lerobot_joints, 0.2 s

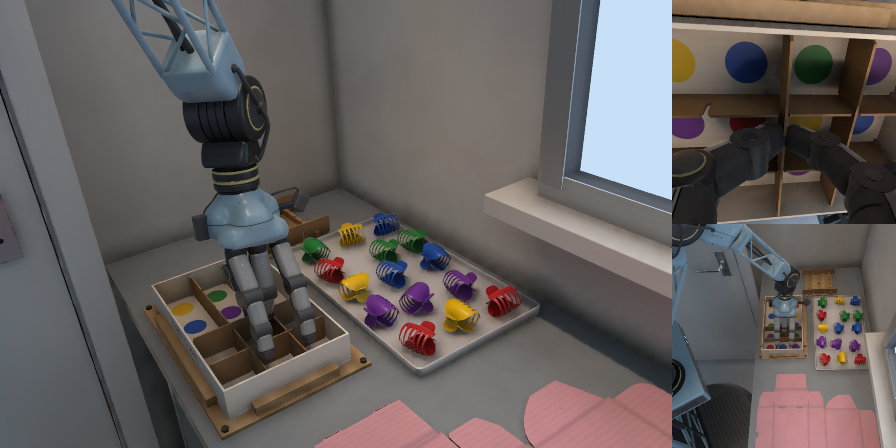R joints -8 30 0 120 -6 39 132, 571 54 58, -14 -9 -99, -48 -87 14, 0, tips 0 -11 175, 30 94 176, 0 8 177, -30 95 176. Torso joints 458. Base. Camera 47 -392 527, 77 45 -46, 47 -88 -8
{"j1.pos": -8.4, "j2.pos": 30.0, "j3.pos": -0.4, "j4.pos": 120.0, "j5.pos": -5.7, "j6.pos": 38.7, "j7.pos": 132.0, "grip.pos": 0, "thumb_x.pos": 0.0, "thumb_y.pos": -10.7, "thumb_z.pos": 174.6, "index_x.pos": 30.3, "index_y.pos": 94.4, "index_z.pos": 175.9, "middle_x.pos": 0.0, "middle_y.pos": 7.8, "middle_z.pos": 176.8, "ring_x.pos": -30.3, "ring_y.pos": 95.2, "ring_z.pos": 175.8, "t1.pos": 458.3, "forward.pos": 0.0, "left.pos": 0.0, "turn_left.pos": 0.0}

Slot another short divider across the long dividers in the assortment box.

{"j1.pos": -8.5, "j2.pos": 30.7, "j3.pos": -0.5, "j4.pos": 120.2, "j5.pos": -5.7, "j6.pos": 37.8, "j7.pos": 132.1, "grip.pos": 0, "thumb_x.pos": 0.0, "thumb_y.pos": 9.4, "thumb_z.pos": 163.9, "index_x.pos": 30.3, "index_y.pos": 94.5, "index_z.pos": 175.8, "middle_x.pos": 0.0, "middle_y.pos": -23.4, "middle_z.pos": 158.5, "ring_x.pos": -30.3, "ring_y.pos": 95.6, "ring_z.pos": 175.7, "t1.pos": 458.4, "forward.pos": 0.0, "left.pos": 0.0, "turn_left.pos": 0.0}
